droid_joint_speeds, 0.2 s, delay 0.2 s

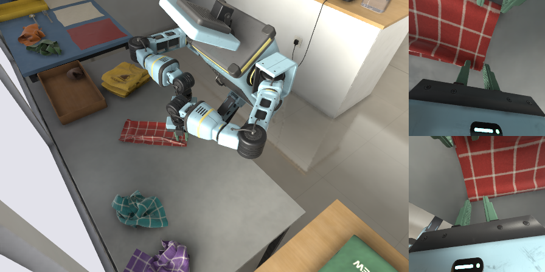R joints 127 9 -93 112 88 -85 53, 388 42 37, 7 5 -100, 77 -64 2, 28. L joints 121 37 -87 112 93 -89 -56, 462 129 39, -6 -7 -100, -76 65 0, 29. Torso joints 311. Base. Camera 845 805 954, -39 -52 -76, -80 60 0

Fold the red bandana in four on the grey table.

[-0.03, 0.04, -0.02, 0.01, -0.07, 0.04, 0.03, 0.74, -0.02, -0.08, -0.02, -0.12, 0.00, -0.02, -0.04, 0.73, 0.000, 0.000, 0.000, 0.00]
